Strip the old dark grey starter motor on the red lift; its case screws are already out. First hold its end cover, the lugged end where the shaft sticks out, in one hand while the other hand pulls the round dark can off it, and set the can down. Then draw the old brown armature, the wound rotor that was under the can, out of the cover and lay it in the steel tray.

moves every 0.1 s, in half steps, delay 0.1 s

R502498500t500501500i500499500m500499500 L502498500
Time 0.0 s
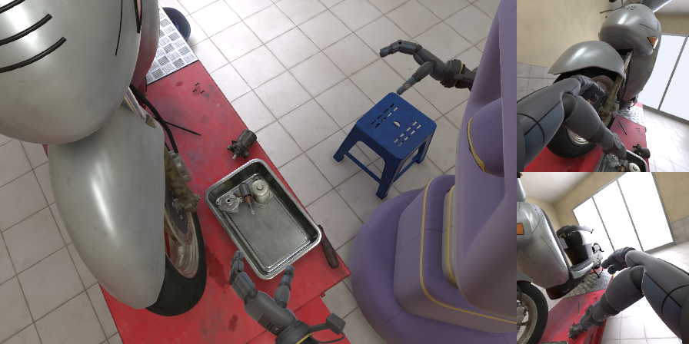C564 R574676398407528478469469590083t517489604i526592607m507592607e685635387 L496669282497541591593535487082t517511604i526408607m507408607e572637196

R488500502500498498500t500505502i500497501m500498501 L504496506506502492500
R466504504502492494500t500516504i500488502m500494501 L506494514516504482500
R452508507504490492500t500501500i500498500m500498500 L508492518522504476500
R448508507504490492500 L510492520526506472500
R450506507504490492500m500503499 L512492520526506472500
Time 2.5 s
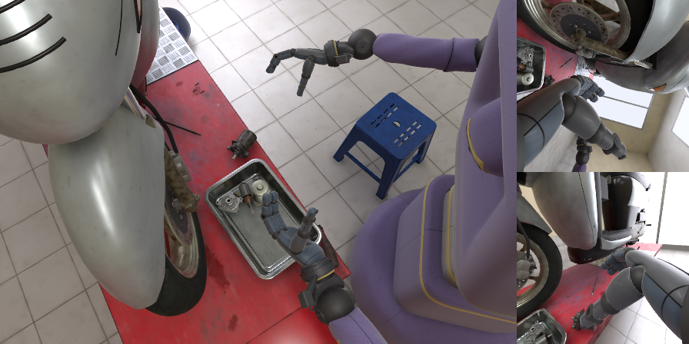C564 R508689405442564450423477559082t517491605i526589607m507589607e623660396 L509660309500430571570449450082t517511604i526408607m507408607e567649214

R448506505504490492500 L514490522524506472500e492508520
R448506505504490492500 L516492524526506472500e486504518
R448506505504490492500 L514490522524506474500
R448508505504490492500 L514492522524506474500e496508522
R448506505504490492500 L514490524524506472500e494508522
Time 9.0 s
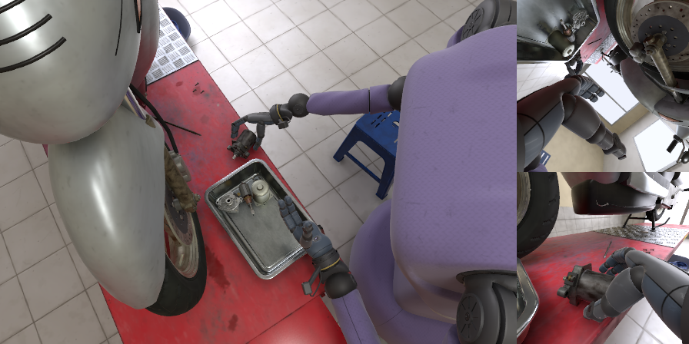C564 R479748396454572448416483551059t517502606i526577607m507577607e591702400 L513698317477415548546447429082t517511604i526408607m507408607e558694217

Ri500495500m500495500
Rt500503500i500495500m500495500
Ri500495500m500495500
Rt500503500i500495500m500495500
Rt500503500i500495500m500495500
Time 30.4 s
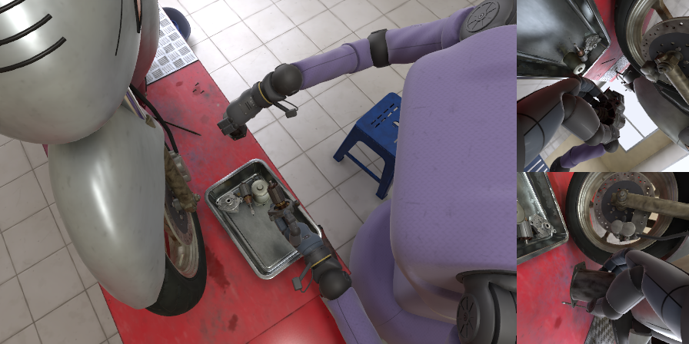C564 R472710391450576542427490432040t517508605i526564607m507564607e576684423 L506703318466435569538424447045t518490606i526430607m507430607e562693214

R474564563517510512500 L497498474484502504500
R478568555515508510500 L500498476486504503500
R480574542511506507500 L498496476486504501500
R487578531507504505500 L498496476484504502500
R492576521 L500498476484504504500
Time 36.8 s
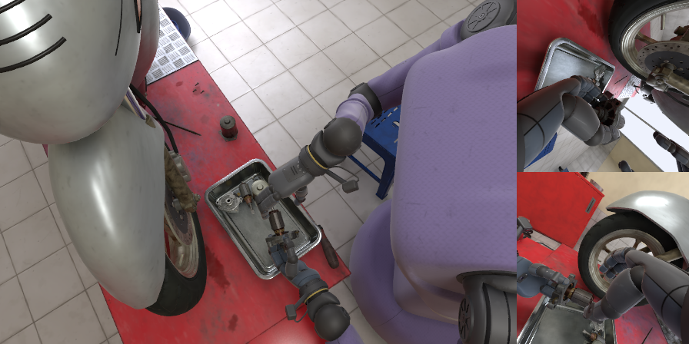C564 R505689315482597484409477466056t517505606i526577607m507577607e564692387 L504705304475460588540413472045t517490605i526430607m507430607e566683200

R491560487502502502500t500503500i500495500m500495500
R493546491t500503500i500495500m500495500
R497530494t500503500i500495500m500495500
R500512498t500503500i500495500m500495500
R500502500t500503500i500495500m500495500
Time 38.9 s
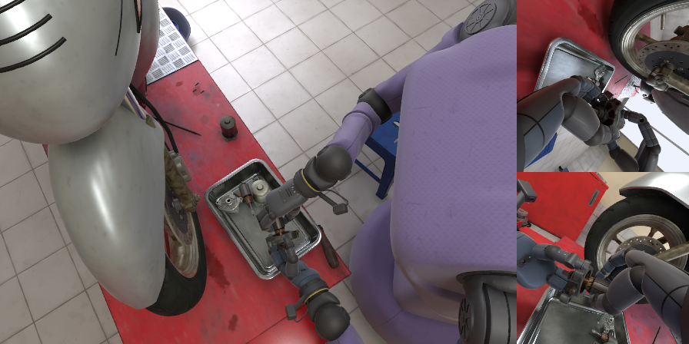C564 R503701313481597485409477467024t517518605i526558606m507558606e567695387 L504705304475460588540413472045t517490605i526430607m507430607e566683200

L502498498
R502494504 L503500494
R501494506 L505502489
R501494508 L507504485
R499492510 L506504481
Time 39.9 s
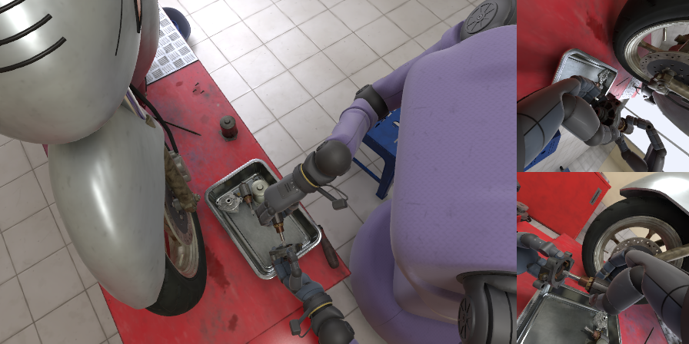C564 R502699316480597490409478464024t517518605i526557606m507557606e565693389 L506708296475460588540413472045t518491605i526430607m507430607e561674193

L507502489
hold
hold
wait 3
L502498504
hold
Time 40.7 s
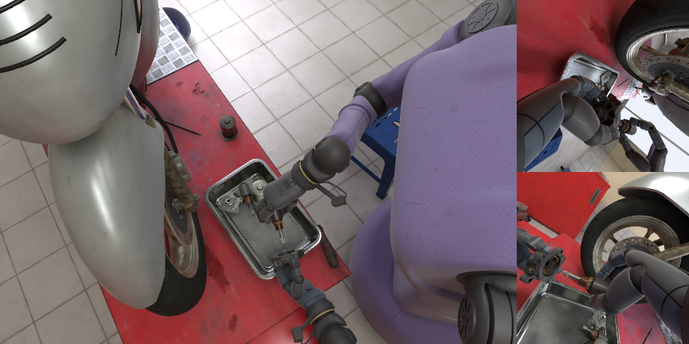C564 R501698317480597490409478464024t517518605i526557606m507557606e565693390 L507709294475460588540413472045t518491605i526430607m507430607e561673192

hold
hold
R486512522498496498500
R474530541496492496500
R480550536491484489500
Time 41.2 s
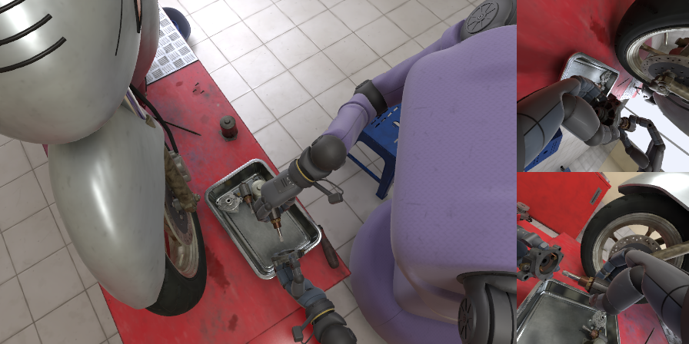C564 R498703322483598487410479461024t517518605i526557606m507557606e566693394 L507709294475460588540413472045t518491605i526430607m507430607e561673193

R492562519486476483500
R497568510484472482500
R497566510484472482500
R497566510482472482500
R499568508482472482500
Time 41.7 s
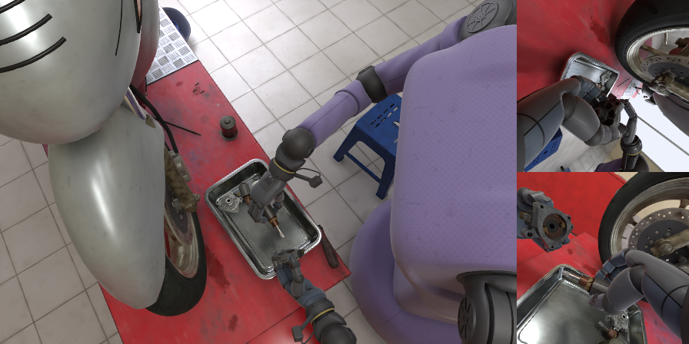C564 R497721325504596472419487443024t517518605i526557606m507557606e567691402 L507709294475460588540413472045t518491605i526430607m507430607e561673192

R499572506484472482500
R498576502486476483500
R501580494489486489500
R505578487494494497500
R507566489
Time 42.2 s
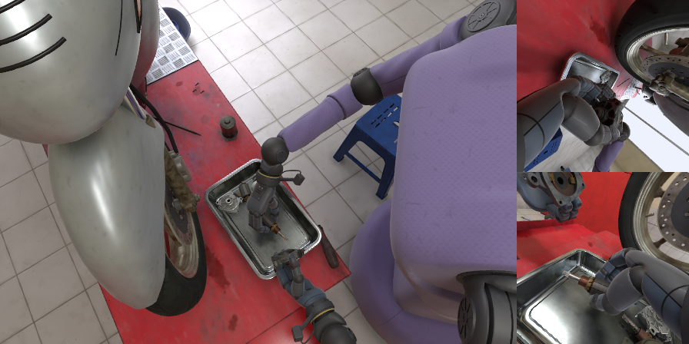C564 R497743324521591464428489431024t517518605i526557606m507557606e564691396 L507709294475460588540413472045t518491605i526430607m507430607e561673192

R503544494500498500500
R504526498
R502514500
R502504500
hold
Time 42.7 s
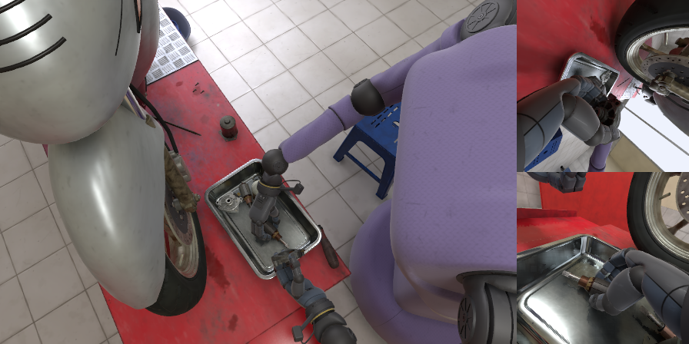C564 R497751323521591464429489431024t517518605i526557606m507557606e564692391 L507709294475460588540413472045t518491605i526430607m507430607e561673192

hold
R502498502
R502500502
R502500500
R502502500
hold
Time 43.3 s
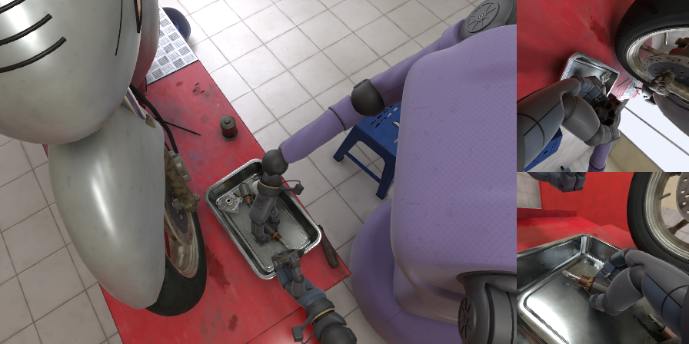C564 R497751323521591464429489431024t517518605i526557606m507557606e564692391 L507709294475460588540413472045t518491605i526430607m507430607e561673192

hold
hold
Rt501510498i500493498m500496499
R502500502t499500500i500501500m500501500
Rt500498500i500502500m500502500
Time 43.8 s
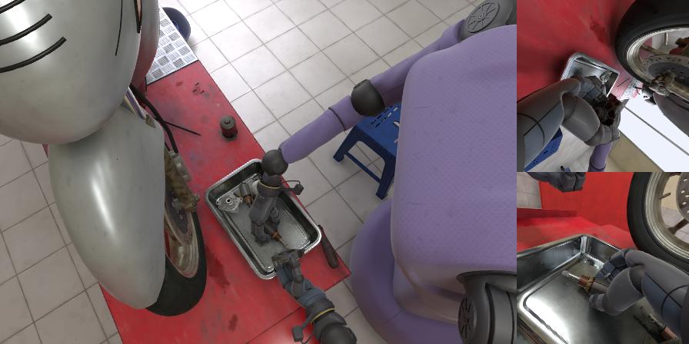C564 R497751323521591464429489431024t517518605i526557606m507557606e564692391 L507709294475460588540413472045t518491605i526430607m507430607e561673193

Rt500496500i500504500m500504500
Rt500490500i500512500m500512500
Rt500480499i500522499m500519500
Rt500479499i500517500
R504494502t499481499 Lt500467492
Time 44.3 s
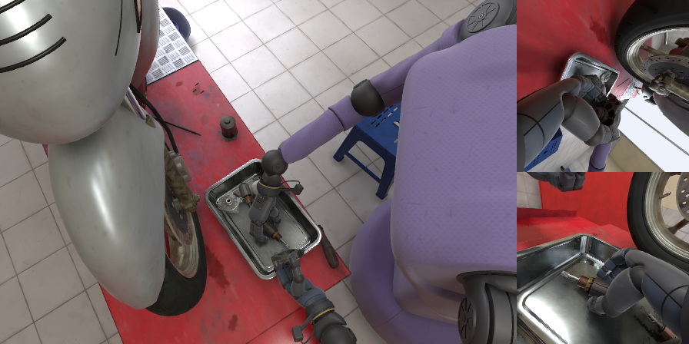C564 R497751323521591464429489431057t518503605i526576607m507576607e564692391 L507709294475460588540413472045t518491605i526430607m507430607e561673192

R504470504500498504500t499487498i500503500e498494520
R505444506501494508500t499499500e498490536
R505434510504488518500t500507501
R507442513505480526500t500510501
R508444515503478528500
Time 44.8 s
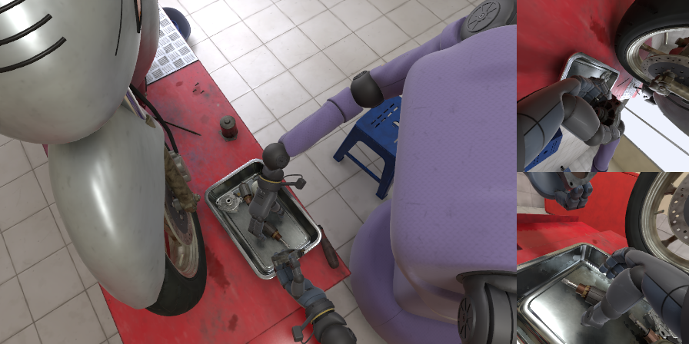C564 R498741325515593467435484426066t517496605i526578607m507578607e564690400 L507709294475460588540413472045t518491605i526430607m507430607e561673192

R508446515503478528500
R509446513505478528500
R513448511505478528500
R517452504505478528500
R520454496505478528500
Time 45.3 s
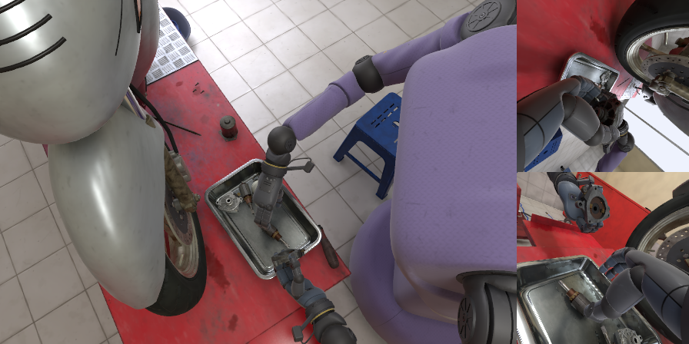C564 R500727329496596473457473413061t517502605i526578607m507578607e566687409 L507709294475460588540413472045t518491605i526430607m507430607e561673192

R523456490505478528500
R527458487503478528500
R529460487503478530500
R529460485505478530500
R527460485505478528500
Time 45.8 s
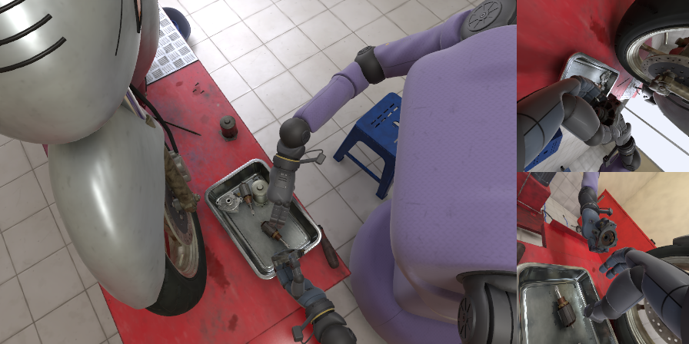C564 R506715325473593474487470406061t517502605i526578607m507578607e567686413 L507709294475460588540413472045t518491605i526430607m507430607e561673192

R527460485505476528500
R529460485505476528500
R529460485505478528500
R527460485505478528500
R527460487503478528500
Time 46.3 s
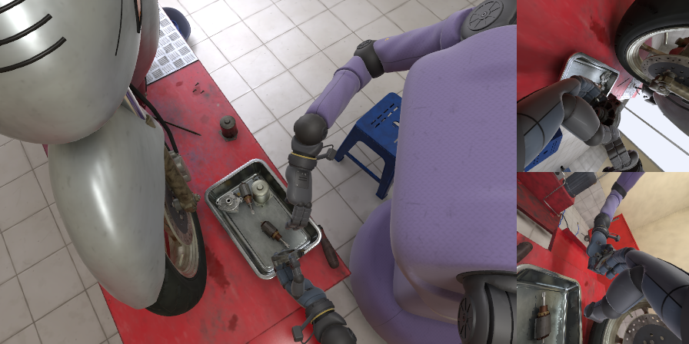C564 R512706321458586471513474404061t517502605i526578607m507578607e566683416 L507709294475460588540413472045t518491605i526430607m507430607e561673192

R527460485503478528500
R526462483505478528500
R524470481505478530500
R522480478505478530500
R519494472505478528500
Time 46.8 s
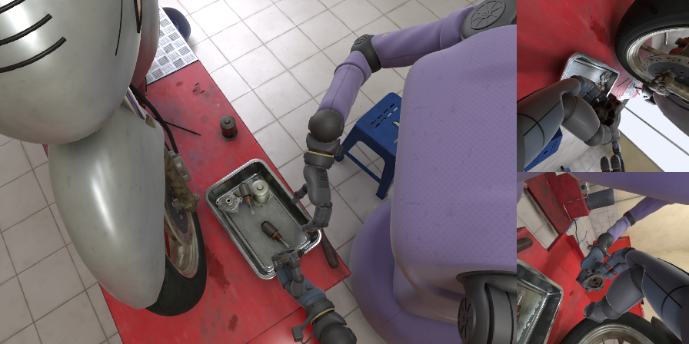C564 R519697316443573464538485409061t517502605i526578607m507578607e564681417 L507709294475460588540413472045t518491605i526430607m507430607e561673192

R519504466503478528500
R516512464503478528500
R514514462505478528500
R514516460505478528500
R514516460505478528500
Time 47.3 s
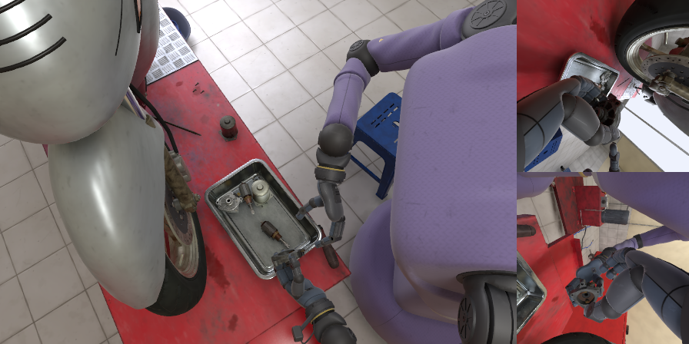C564 R523700305433557452560503420061t517502605i526578607m507578607e561682411 L507709294475460588540413472045t518491605i526430607m507430607e561673192

R514516462505478528500
R512516465505480528500
R508510479502488516500
hold
hold
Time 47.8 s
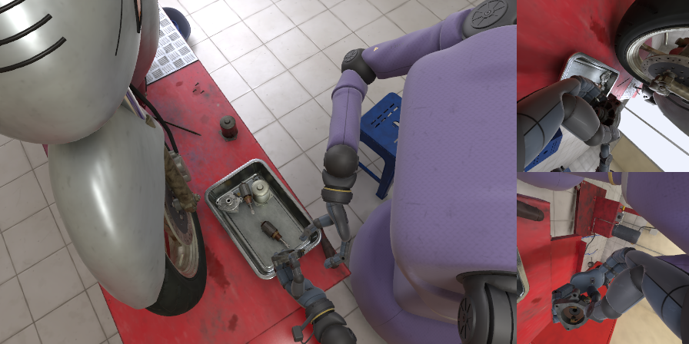C564 R525703298431546444569517429061t517502605i526578607m507578607e558682407 L507709294475460588540413472045t518491605i526430607m507430607e561673192

R502496502500500500500
R498498500t500506500i500495500m500495500
R477504492
R456512486500498498500t500506500i500495500m500495500
R455512489t500505500i500495500m500495500
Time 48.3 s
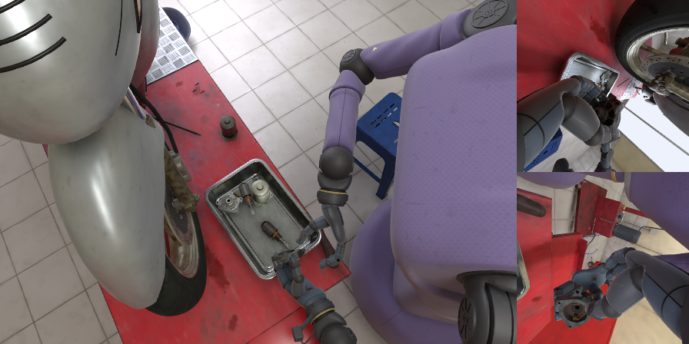C564 R520705296432547444569517430051t517507605i526574607m507574607e555680405 L507709294475460588540413472045t518491605i526430607m507430607e561673192

R463508492t500505500i500495500m500495500
R471508495t500505500i500495500m500495500
R477508496i500495500m500495500
R488502499t499504500i500495500m500495500
Rt499504500i500495500m500495500
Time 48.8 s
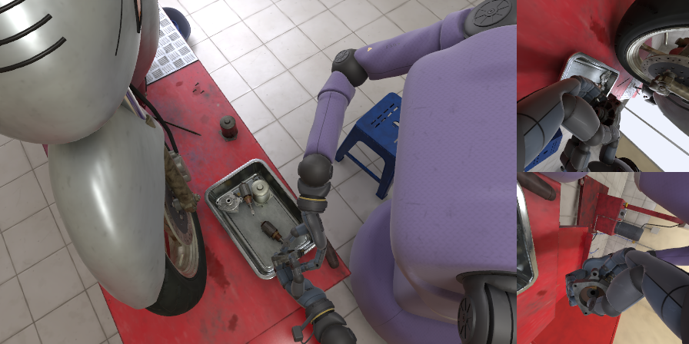C564 R512707295432547444569516430037t517514605i526566607m507566607e551677402 L507709294475460588540413472045t518491605i526430607m507430607e561673192

Ri500495500m500495500
Rt500504500i500495500m500495500
Rt500504500i500495500m500495500
Ri500495500m500495500
Rt500504500i500494500m500494500
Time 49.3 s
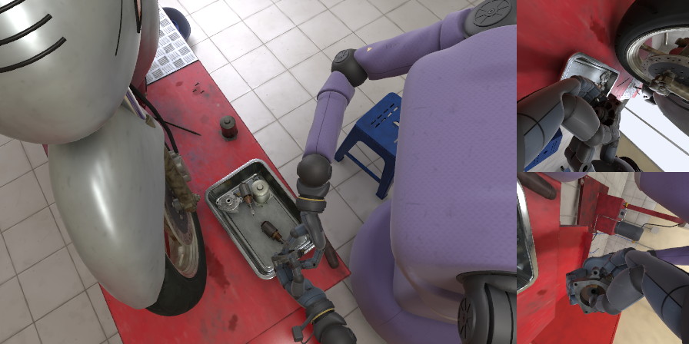C564 R512707295432547444569516430025t517519605i526559607m507559607e551677402 L507709294475460588540413472045t518491605i526430607m507430607e561673192

Rt500504500i500494500m500494500
Rt500504500i500494500m500494500
Rt500504500i500494500m500494500
Rt500504500i500494500m500494500
Rt500504500i500494500m500494500
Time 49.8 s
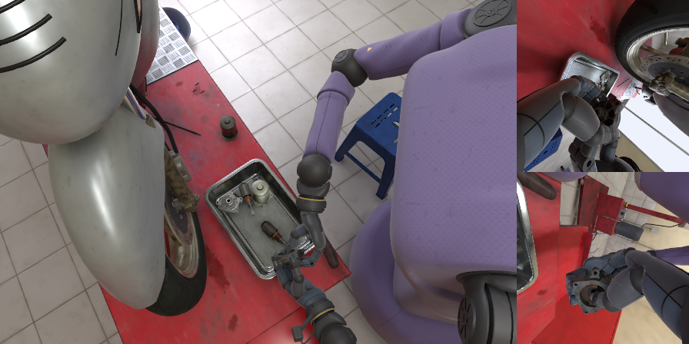C564 R512707295432547444569516430013t517523605i526552607m507552607e551677402 L507709294475460588540413472045t518491605i526430607m507430607e561673192

Rt500504500i500498499m500494499
Rt500504500i500500499m500494499
R500498500500500500500t500505500 Lt499465490i500525493m500515496
Rt500501500i500499500m500497500 Lt500461488i500528492m500517496
Rt500506498i500495498m500497499 Lt501457485i500531489m500518495
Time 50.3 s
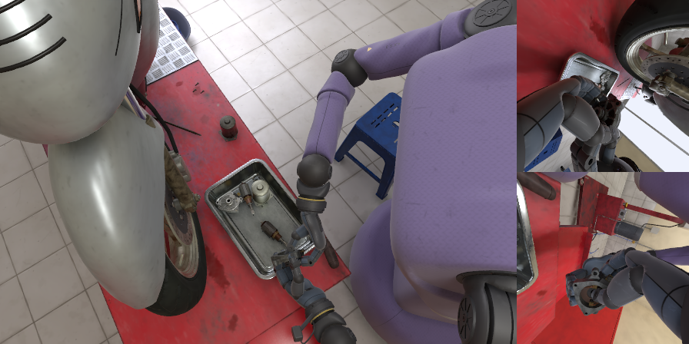C564 R512708295433548444570516430005t517528605i526548607m507548607e551677402 L507709294475460588540413472045t518490605i526430607m507430607e560673192

R500496500500500500500 Lt502455484i500532489m500519495
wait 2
L502494502t500465491i500525493m500515497
R500494500 Lt500488499i500509499m500505499
Lt500501500i500499500m500499500
Lt500503500i500497500m500497500
Lt500505500i500495500m500495500
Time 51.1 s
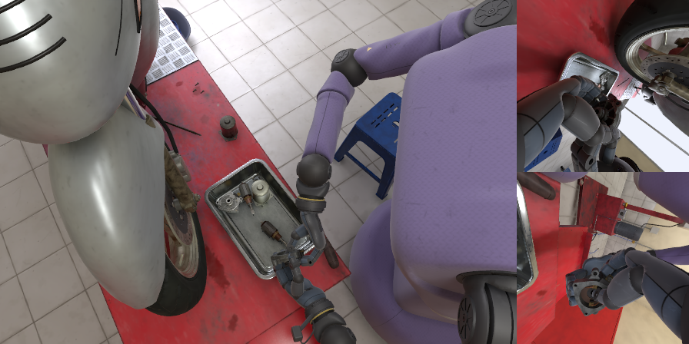C564 R512707295432548444570516430005t517528605i526548607m507548607e550677402 L507709294475460588540413472049t518493606i526428607m507428607e561673192

Lt499517499i500484500m500483500
Lt499521497i500484500m500477499
Rt501507498i500494497m500496498 L502496500t499514498i500488499m500483499
Lt499504499m500496499
R503496506t501509498i500492497 L502496498t500498501
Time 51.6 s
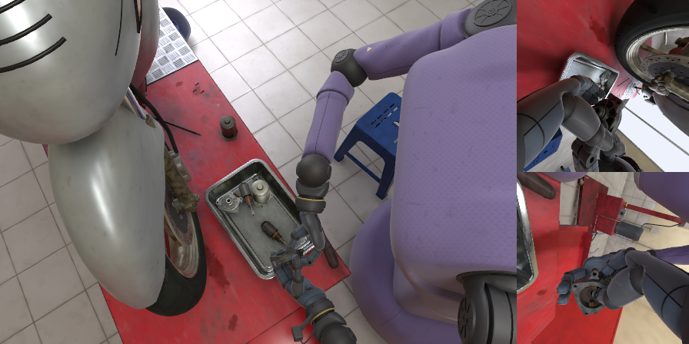C564 R511707295432548444570516430004t517528605i526548606m507548606e550677402 L507709294475460588540413472082t517511604i526409607m507409607e561673192

R497488526t501510497m500496498 L508500479i500502500m500502500
R487480552498502500500t502511497i500492496m500495498 L514502460t500498501
R479484571495510494500t502512496i500491496 L517502450
R476494581491518491500 L515502454
R474504583489524487500t502514495i500490495m500494497 L511500473
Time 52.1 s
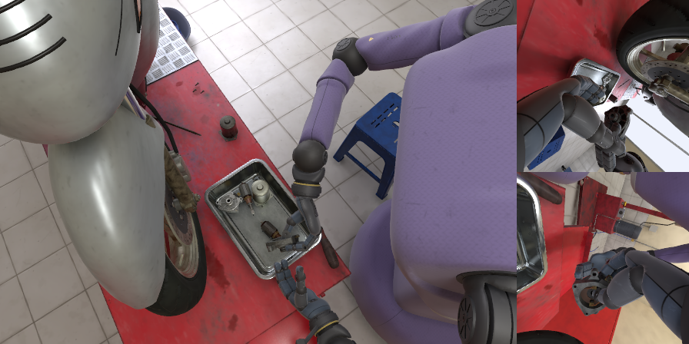C564 R508705307431548446566512426003t517529605i526547606m507547606e554674414 L510710285475460588540413472081t517508605i526411606m507411606e559664187

R472510583486528485500 L505498491
R474512581484530486500t502516495i500488494m500493497
R472512583484530486500
R472512581486530485500
R472512581486532485500e538498532
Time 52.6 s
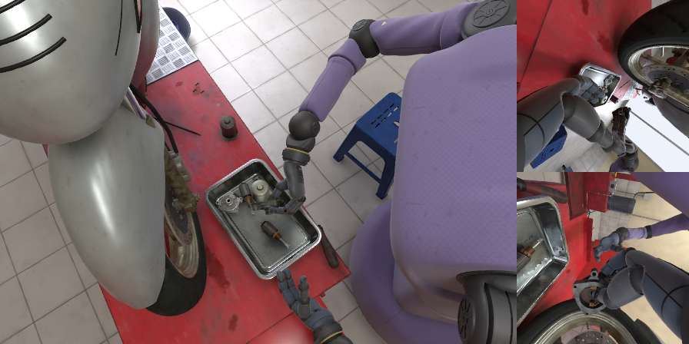C564 R500708330425552459545494411003t517529605i526547606m507547606e566675426 L510710283475460588540413472081t517508605i526411606m507411606e559663187

R474512581484530486500e535498529
R472510581485530488500e537504522
R472512581486530485500
R472510581486530485500
R472512581486530485500
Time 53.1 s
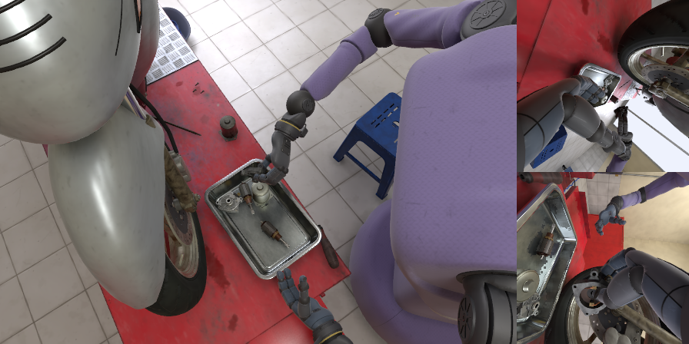C564 R492713353423558474515476404003t517529605i526547606m507547606e576675433 L510710283475460588540413472081t517508605i526411606m507411606e559663187

R472512581486530485500
R470510582484530486500
R470512582484530486500
R470524576487528487500
R469538568489526489500e500522480
